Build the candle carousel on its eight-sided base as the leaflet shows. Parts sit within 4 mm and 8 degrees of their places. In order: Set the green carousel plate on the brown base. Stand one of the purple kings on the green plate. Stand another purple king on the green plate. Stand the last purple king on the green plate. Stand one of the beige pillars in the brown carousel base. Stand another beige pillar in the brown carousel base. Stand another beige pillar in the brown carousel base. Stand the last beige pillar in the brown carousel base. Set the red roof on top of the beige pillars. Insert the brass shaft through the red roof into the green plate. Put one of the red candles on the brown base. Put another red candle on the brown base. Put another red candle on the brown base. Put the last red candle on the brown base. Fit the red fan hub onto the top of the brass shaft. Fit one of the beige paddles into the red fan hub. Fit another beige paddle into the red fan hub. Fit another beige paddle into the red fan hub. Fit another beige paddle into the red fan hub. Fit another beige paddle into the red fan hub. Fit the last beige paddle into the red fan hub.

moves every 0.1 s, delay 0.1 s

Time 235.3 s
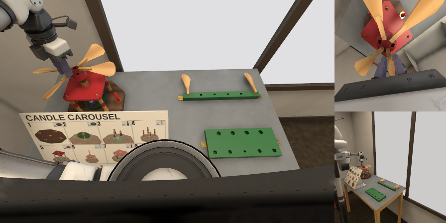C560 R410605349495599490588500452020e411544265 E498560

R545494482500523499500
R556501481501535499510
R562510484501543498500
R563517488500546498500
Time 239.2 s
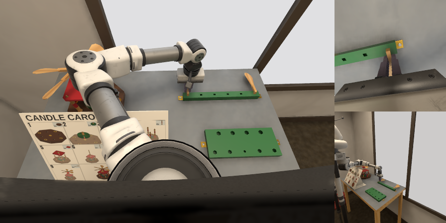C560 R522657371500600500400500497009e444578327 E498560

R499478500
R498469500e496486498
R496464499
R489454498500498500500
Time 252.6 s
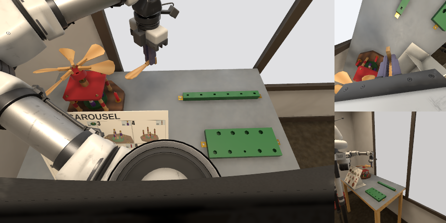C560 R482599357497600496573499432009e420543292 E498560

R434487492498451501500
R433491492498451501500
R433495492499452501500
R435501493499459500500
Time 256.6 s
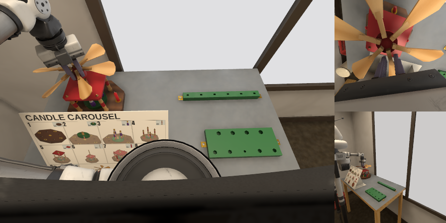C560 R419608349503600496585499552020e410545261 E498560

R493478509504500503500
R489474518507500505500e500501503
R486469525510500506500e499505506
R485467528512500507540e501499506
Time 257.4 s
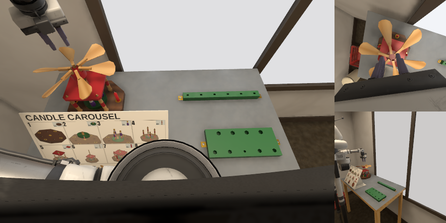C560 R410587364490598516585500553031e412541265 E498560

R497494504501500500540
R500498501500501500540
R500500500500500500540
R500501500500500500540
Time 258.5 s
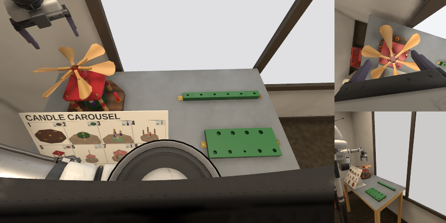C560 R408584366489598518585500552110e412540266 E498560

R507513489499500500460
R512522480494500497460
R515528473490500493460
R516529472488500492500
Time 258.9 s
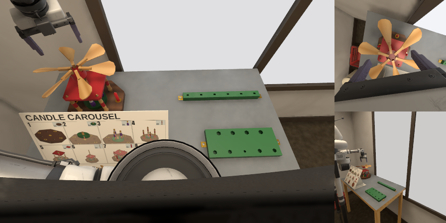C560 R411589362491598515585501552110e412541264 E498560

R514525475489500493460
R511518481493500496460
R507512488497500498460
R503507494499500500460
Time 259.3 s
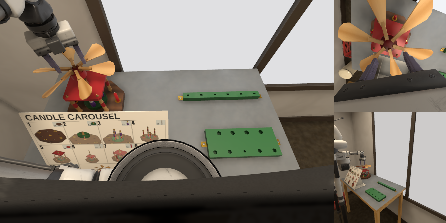C560 R417599351500600501585500552070e410545261 E498560

R501503499500500500460
R500500501500500500462
hold
hold
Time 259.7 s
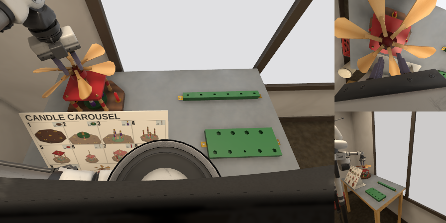C560 R418601350500600500585500552029e410545260 E498560

hold
R500508500
R500516501
R500518501
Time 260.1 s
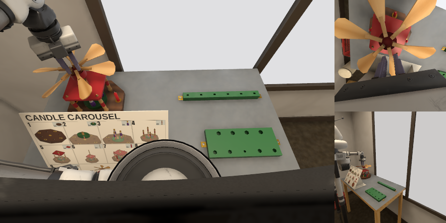C560 R418602350500600500585500552020e410546260 E498560

R500514500500500500480
R500509499
R500503500
hold
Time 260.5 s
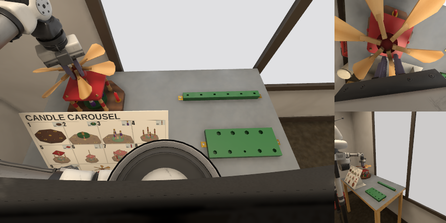C560 R418608350500600500585500552020e409548260 E498560

hold
hold
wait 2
R501500497502499500500
R501501495503499501500
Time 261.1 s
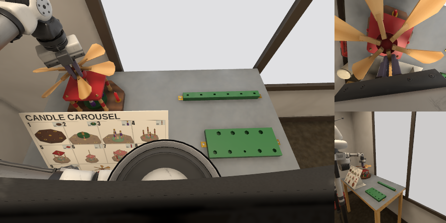C560 R418608350500600500585500552009e409549260 E498560

hold
R500500498501500500500
hold
R500500500
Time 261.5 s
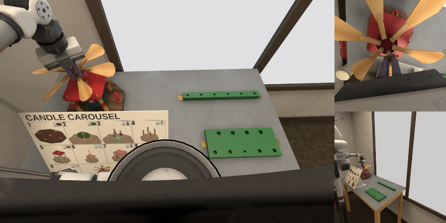C560 R418609349499600503585499553009e409549257 E498560

R500500501
R500500502499500500500
hold
hold
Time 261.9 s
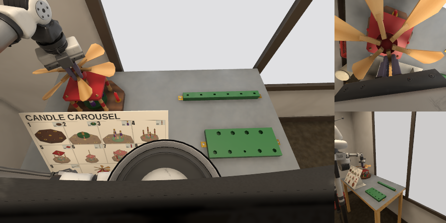C560 R418609349500600503585499553009e409549258 E498560

hold
hold
hold
R500500501500500500511
hold
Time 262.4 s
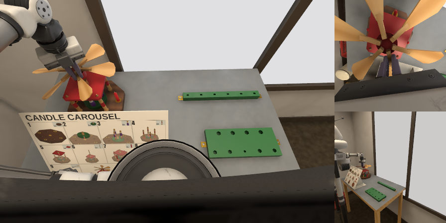C560 R418609349500600502585499553009e409549258 E498560

hold
hold
hold
hold
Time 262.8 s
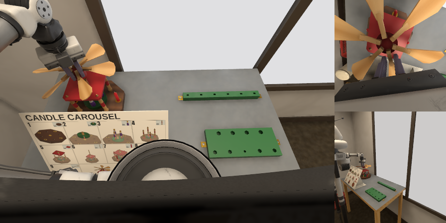C560 R418609349500600502585499553020e409549258 E498560

hold
R500491499
R499482500
R497475504501500501500
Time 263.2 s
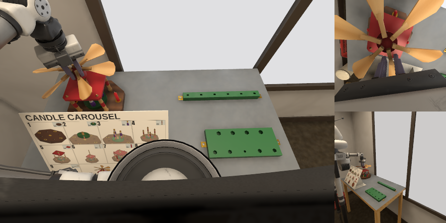C560 R418606349499600502585499553020e409548258 E498560

R494472510503500502500
R488468520506500504500
R484467527508500506540
R484470529509500506540
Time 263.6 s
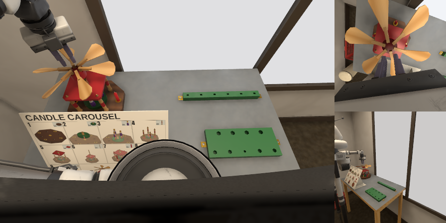C560 R414594355496600508585500553020e410543260 E498560

R487477526508500505540
R490484518505500503540
R493489510503500502540
R496494504501500501540
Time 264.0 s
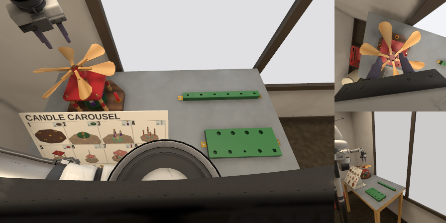C560 R409585364490598517585500553054e412540265 E498560

R499498501500500501540
R500500500500500500540
R500501500500500500536
hold
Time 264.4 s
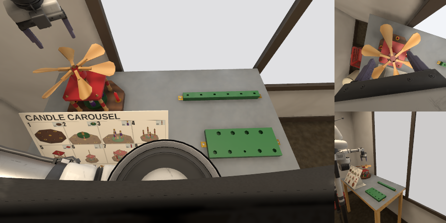C560 R409584365489598518585500553095e413539265 E498560

hold
hold
hold
hold
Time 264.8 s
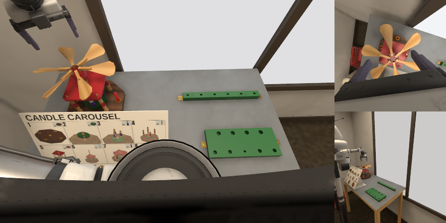C560 R409584365489598517585500553110e413539265 E498560

hold
hold
hold
hold
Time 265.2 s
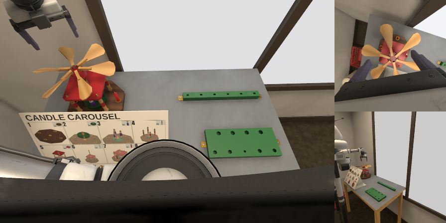C560 R409584365489598517585500553109e413539265 E498560

hold
hold
hold
hold
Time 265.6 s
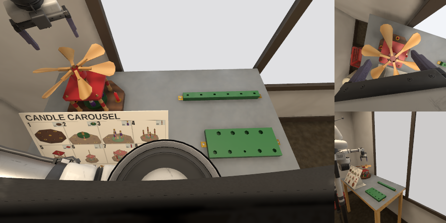C560 R409584365489598517585500553109e413539265 E498560

done
